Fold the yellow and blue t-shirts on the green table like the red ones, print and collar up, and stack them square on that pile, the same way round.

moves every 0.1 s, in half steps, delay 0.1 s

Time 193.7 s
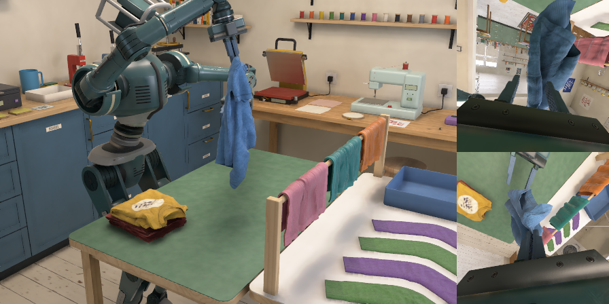C519 R509558624527596491590478537004e431540606 L502605639475514404597501475053e522591766

L495502487
hold
hold
hold
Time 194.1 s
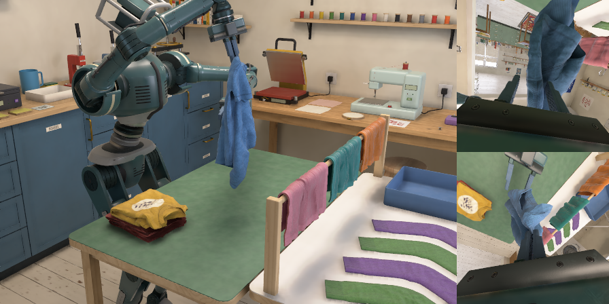C519 R509558624527596491590478537004e431540606 L501605637475514404597501475053e523590764

L502500500500500500460
L500500500500500500460
L500500500500500500460
L500500500500500500462
hold
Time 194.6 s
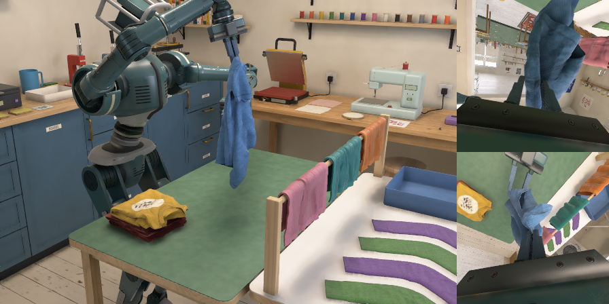C519 R509558624527596491590478537004e431540606 L501605637475514404597501475025e523590764

hold
hold
hold
hold
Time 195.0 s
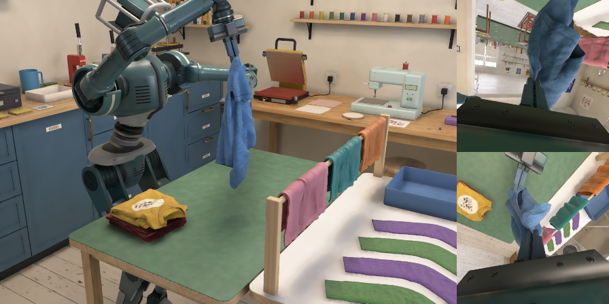C519 R509558624527596491590478537004e431540606 L501605637475514404597501475003e523590764

hold
hold
hold
hold
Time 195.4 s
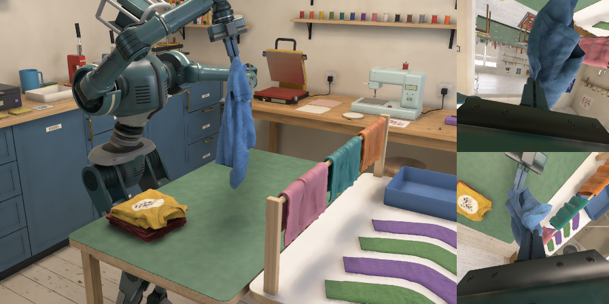C519 R509558624527596491590478537004e431540606 L501605637475514404597501475003e523590764

hold
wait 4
R500500500500504500500 L505498507502498498500
R500500500502508498500 L509494512504498499500
R500500500502510498500 L513490517509498498500
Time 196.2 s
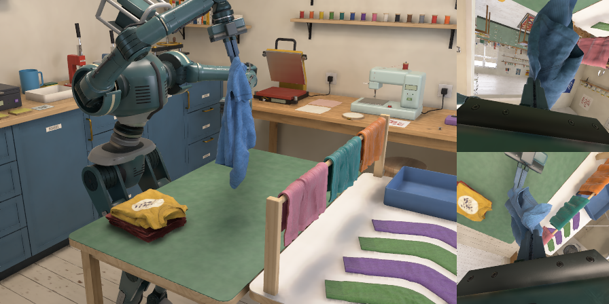C519 R509558624527596491591478534004e431540606 L502604638476516404597501476003e522588765

R498502498502510498500 L513492517511498498500
R498502498502510498500 L514490518511498498500
R498502498503512497500 L518488520511498498500
R500500500503514497500 L520486521513498497500
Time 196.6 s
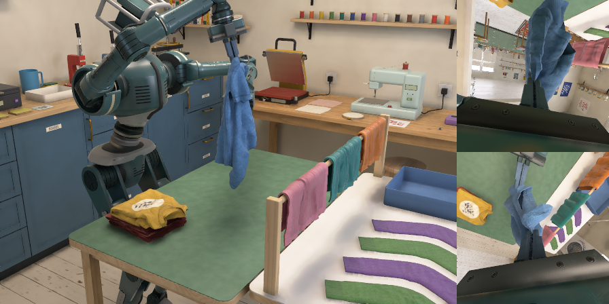C519 R508558624528596490593475526004e430540605 L506602643478525406597501477003e521580769

R498500500503514497500 L520486521513498497500e491446514
R498502500503514497500 L522484521515496497500e489446514
R498502498505516497500 L521480523515496495500e486452515
R498502498505516497500 L521480523515496495500e486460515
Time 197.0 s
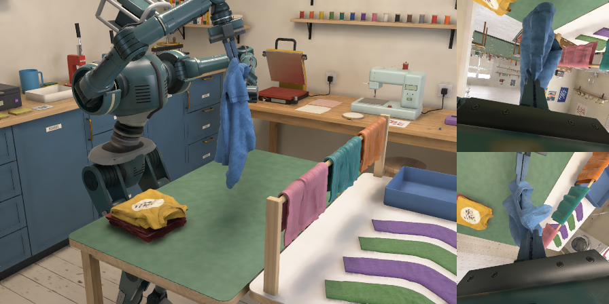C519 R508559624529595490595473517004e429540604 L509599647480534408598501479003e519570772

R498502498505516497500 L524478522515496497500e485458511
R498502498503518497500 L524478520517496498500e486458509
R498502498503518497500 L524476520519494496500e484458507
R498502498505518495500 L524472520521492497500e485458505
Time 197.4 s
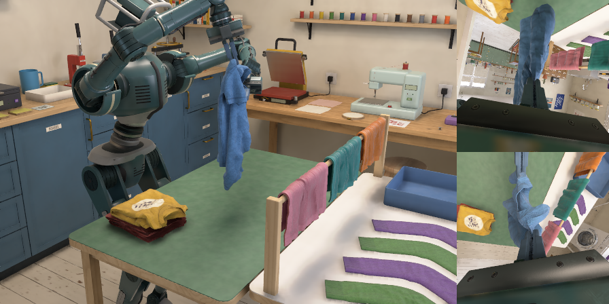C519 R508559623530595489595470502004e428540604 L515594652485547413599501483003e516561774

R498502498506518493500 L524468520521490497500e482452500
R498502498506520493500 L527466518521490499500
R498502498503520495500 L529464519523490499500
R500502498503520495500 L529462517523490499500
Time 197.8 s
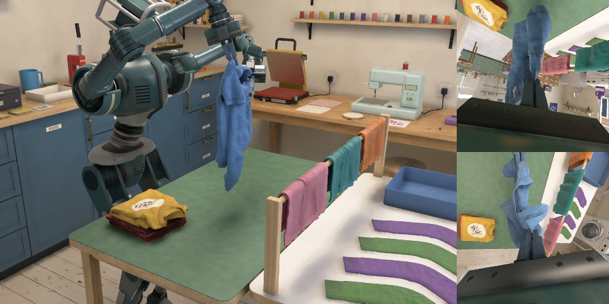C519 R508560623532594487593466488004e427540602 L521586656491561421600502491003e512553774

R500502498504520493500 L527460514523490497500
R498502498506520493500 L524462514521490497500
R497502497505518495500 L522464511521492497500
R498502500505516495500 L519466508521498490500e483460474
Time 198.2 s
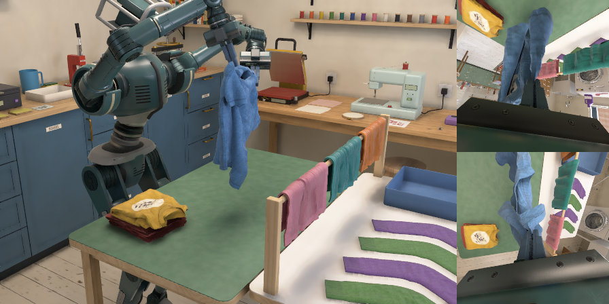C519 R507560622535593486590463475004e426540601 L525580658497572430600501496003e510545770

R498502498503516495500 L515466507520506482500
R498502498503514497500 L513468507520514476500
R498502498505514497500 L513470505518518475500
R500502500505512497500 L513472505516518475500
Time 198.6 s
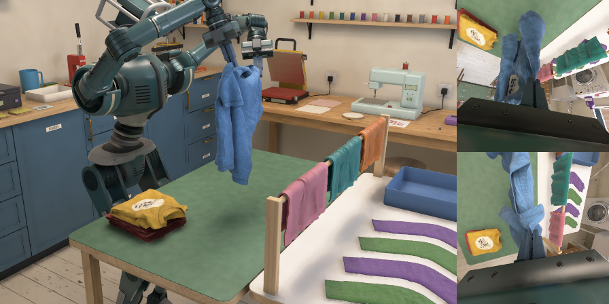C519 R507561622536592485585461465004e425540600 L528573660503581441598487487003e507539764

R498502498503512497500 L511472505516518475500
R498502498503512497500 L509474504516518475500
R498502498503510497500 L510476502516518475500e486476478
R498502498503510497500 L508478502513516478500
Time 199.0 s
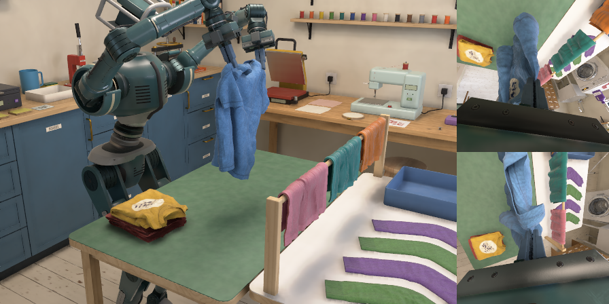C519 R507561622537592484581460458004e424540600 L531567661510586450592472472003e505534760

R498502500503510497500 L506478501513514480500
R500502500503508497500 L506482501512514482500
R500500500502508498500 L504482501512512482500
R498500498502508498500 L504486501510510484500
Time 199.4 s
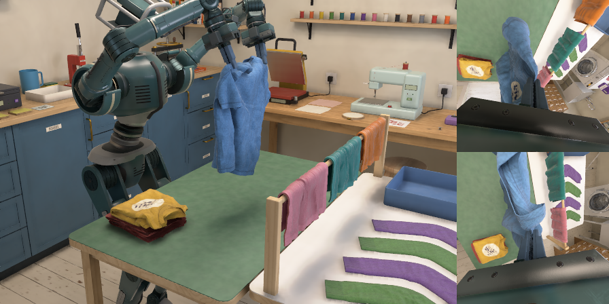C519 R507561621538591484578459452004e423540599 L532563661517588456584464460003e503531756

R498500500502506498500 L502486498507510487500
L500492500504506493500
hold
hold
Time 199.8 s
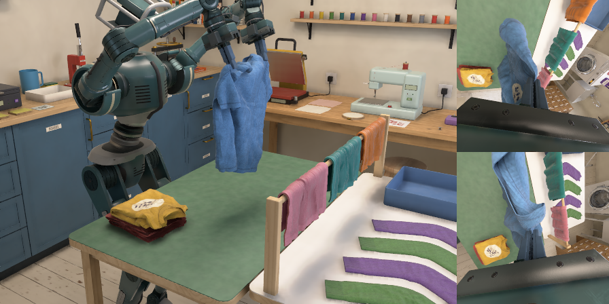C519 R506562621538591484576459449004e423540599 L532561661521589459580460455003e503530755

hold
hold
hold
hold
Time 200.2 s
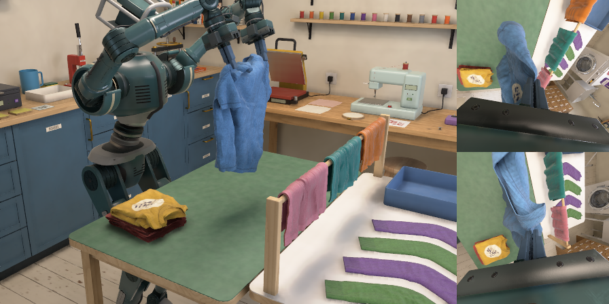C519 R506562621538591484576459450004e423540599 L532561661521589459580460455003e503530755

hold
hold
hold
hold
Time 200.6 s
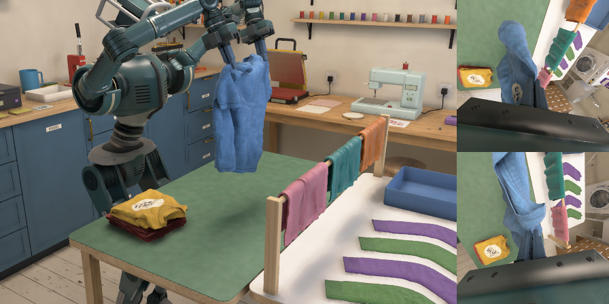C519 R507562621538591484576459450004e423540599 L532561661521589459580460455003e503530755

hold
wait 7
R505510505505500497500 L502498500
R511518513510498494500 L502496502
R516526520514498491500 L503494503
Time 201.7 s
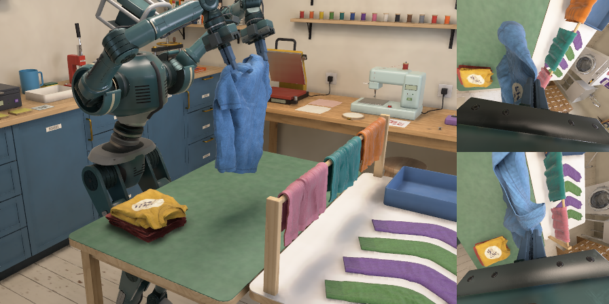C519 R508563623540591487576460449004e423541598 L532561661521589459580460455003e503530755

R517530526517496489500 L503494505
R518536531520496486500 L503492505
R522538532520496486500 L503492505
R523540534520496486500 L503490505
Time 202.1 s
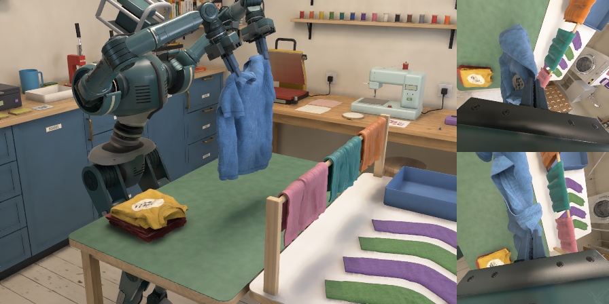C519 R511571629548588500574460445004e423547593 L533560662521589459580460455003e503530755

R523540536522496486500 L503492505
R522542538523498487500 L503490505
R522542538522498486500 L503490505
R522542538522500486500e503532486 L503490505
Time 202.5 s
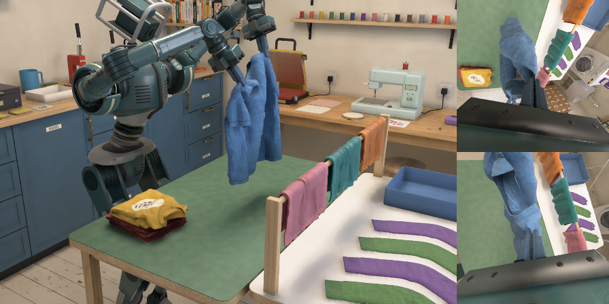C519 R516579637556582514571462441004e424555590 L534558663521589459580460455003e502530756

R520540537521500488500e503530488 L501490504
R519536535519500490500e506530491 L502492502
R517532533517500489500e508530494 L502492502
R517528526514500491500e505524495 L502494502
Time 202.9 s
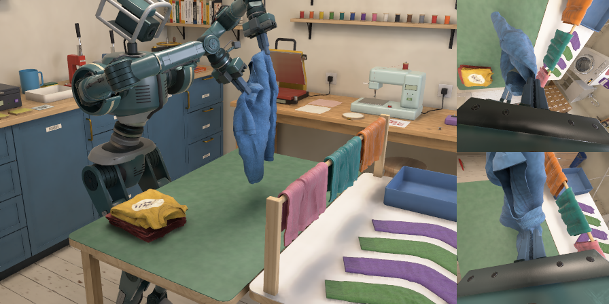C519 R520587644562574525568465436004e426561588 L534556664521589459580460455003e502530756

R512524521512500492500 L502494502
R507512514507500495500
hold
R500500500
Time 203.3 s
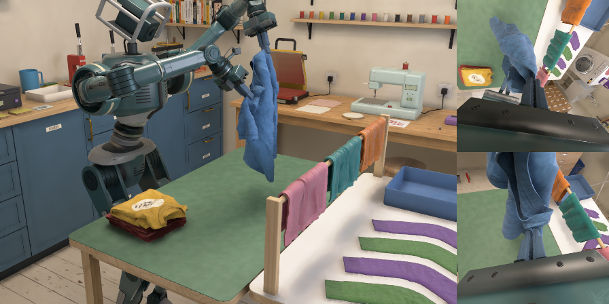C519 R522590647564571530567466434004e426564587 L535555664521589458580460455003e502530756

hold
hold
hold
hold
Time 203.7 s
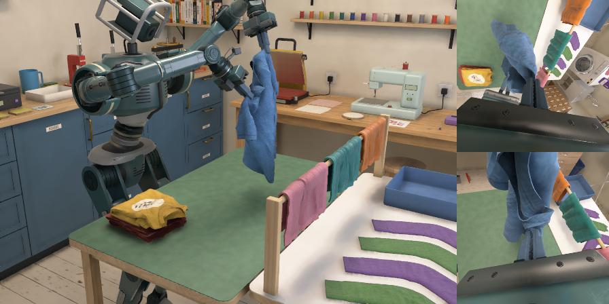C519 R522590647564571529567466434004e426564587 L535555664521589459580460455003e502530756

hold
R500500500500500500540
R500500500500500500540
R500500500500500500540
